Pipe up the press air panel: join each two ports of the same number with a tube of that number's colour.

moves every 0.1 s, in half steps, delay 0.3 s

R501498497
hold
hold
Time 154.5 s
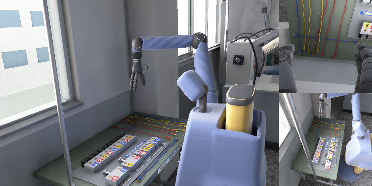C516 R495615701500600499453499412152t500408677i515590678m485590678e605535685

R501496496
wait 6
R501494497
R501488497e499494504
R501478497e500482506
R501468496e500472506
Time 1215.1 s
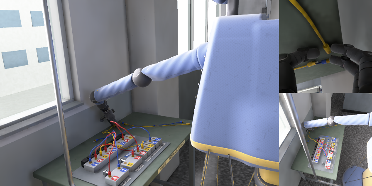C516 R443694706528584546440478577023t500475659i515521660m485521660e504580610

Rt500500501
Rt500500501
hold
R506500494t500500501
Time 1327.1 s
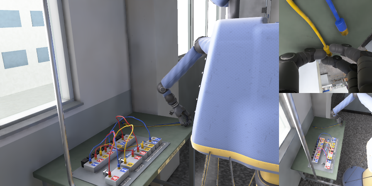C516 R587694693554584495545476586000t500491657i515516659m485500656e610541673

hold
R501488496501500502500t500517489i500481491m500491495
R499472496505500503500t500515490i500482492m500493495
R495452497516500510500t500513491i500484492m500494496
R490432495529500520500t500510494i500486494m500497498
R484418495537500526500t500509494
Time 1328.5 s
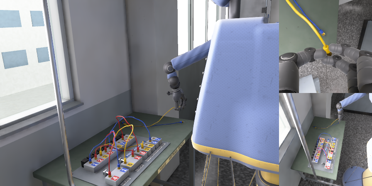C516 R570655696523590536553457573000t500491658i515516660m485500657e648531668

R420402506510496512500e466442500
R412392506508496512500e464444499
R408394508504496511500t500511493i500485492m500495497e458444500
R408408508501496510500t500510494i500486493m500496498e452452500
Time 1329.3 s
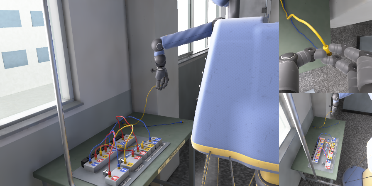C516 R533614700505589545557461572000t500490659i515516660m485500657e630507668

R390432511482496503500e411460490
R388434512480496502500e400464487
R390440511480496502500e395470485
R400448510482496502500e395466478
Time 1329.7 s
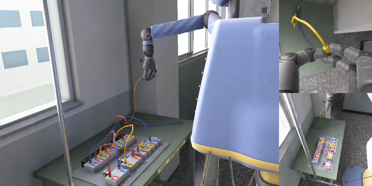C516 R509598703500593537556469577000t500490659i515515661m485501657e612496666

R423456507485496500500i500487493e414472479
R446466502492496500500e435488485
R473482500496498501500t500510494i500486493m500496498e464500492
R493490498t500508495i500487493m500497498
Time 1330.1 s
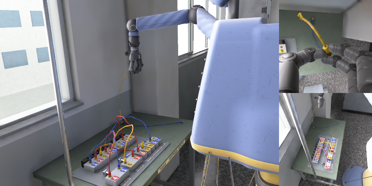C516 R485586705500598522554482582000t500490659i515515661m485501657e590488661

hold
R501496496501500502500
hold
hold
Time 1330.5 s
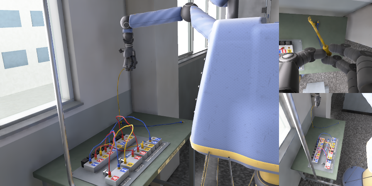C516 R480583706499598518553485583000t500490659i515515661m485501657e586487660

hold
hold
R503496497
hold
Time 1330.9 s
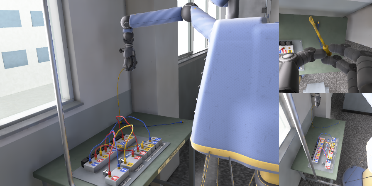C516 R479584705499598518553485583000t500490659i515515661m485501657e586487660

hold
hold
R501490496
R501482496503500501500
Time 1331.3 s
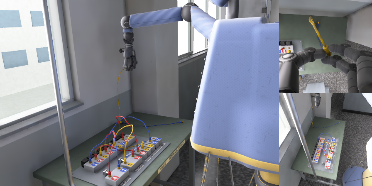C516 R480584706499598518553485583000t500490659i515515661m485501657e586487660

R500474494503500503500
R500468492503500503500
R496466487503498503500
R490464482504498505500
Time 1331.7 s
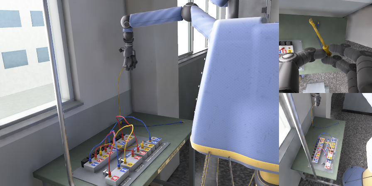C516 R480581706498598519553485583000t500490659i515515661m485501657e587486660

R485462473504496505500
R480462462501494504500e491472486
R473462454501494504500e485460479
R468460445501492504500e484468482
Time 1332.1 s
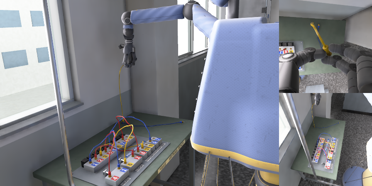C516 R478574703495597522553484583000t500490659i515515661m485501657e589483659

R465462435499490504500
R459464429499490503500
R455468422499488503500
R447472412499486503500
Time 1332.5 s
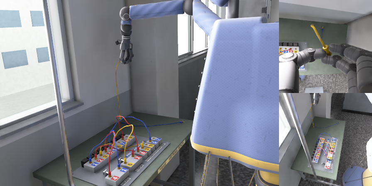C516 R471567693491597522548485586000t500490659i515515661m485501657e587475655

R443478403496486501500t500509495i500486492m500496498e451484477
R438486396496486499500t500508495i500487492m500497498e442484474
R435492390495484497500e434470462
R431496387493484498500e429468455
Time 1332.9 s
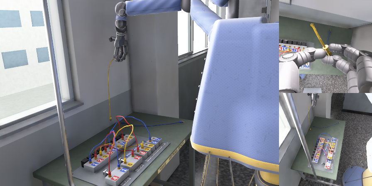C516 R460561675487597520540486591000t500490659i515515661m485501657e579470650

R431496387493484498500t500509495i500485492m500496498e429482459
R433500387493482498500t500511494i500484491m500495497e425496462
R432500389493482498500t500512493i500483490m500494496e423500461
R432498389493484498500t500511494i500484491m500495497
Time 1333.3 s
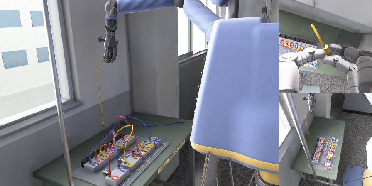C516 R445560651487598515529489595000t500490659i515515660m485501657e564464641

R431498385494484495500t500510494i500485491
R431498387494482495500t500509495i500486492m500497498
R431498385495482497500t500508495
R431500387495484497500t500508496
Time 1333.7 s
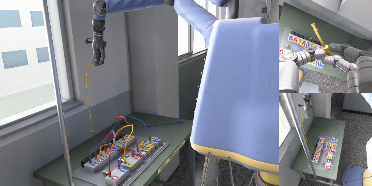C516 R430561626489599509516493598000t500490659i515515660m485501657e546462630

R436504396495484497500e421508434
R440510401495484497500
R446520408495486497500t500509494i500485491m500496497
R452530419496488499500t500508496i500486492m500497498
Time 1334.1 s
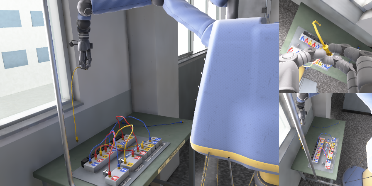C516 R414562601492600504503496600000t500490659i515515661m485501657e529463616

R457536430496488499500
R463538436497490499500
R468538445498492501500
R475538453498492501500
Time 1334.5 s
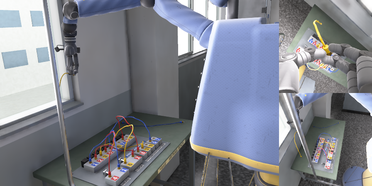C516 R402568582494600500492499600000t500490659i515515660m485501657e515467604

R480538464498494501500t500509495
R485536471498496501500t500508496
R493520483498498501500
hold
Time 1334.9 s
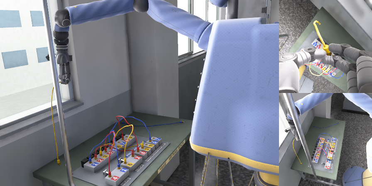C516 R395577571495600498485501599000t500490659i515515661m485501657e507473598

hold
hold
hold
R512522517499506503500
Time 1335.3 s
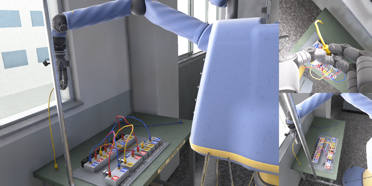C516 R393581568495600497484502599000t500490659i515515661m485501657e505475598

R523550541497512505500t500507496i500487492m500498498
R532572561495516506500
R537580570495518506500t500506497m500499499
R539588572495520506500t500504498i500489493
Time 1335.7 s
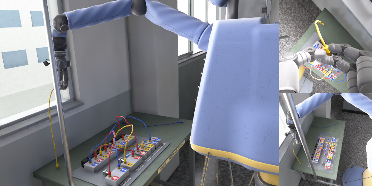C516 R395585571494600497487502599000t500490659i515515660m485501657e508479605

R538586570496522508500t500503499i500490494m500501500
R538586570498522507500t500504498i500489494m500499500
R538584570498520507500t500506497i500488493m500498499
R539586572498520507500t500503499i500491495m500500501
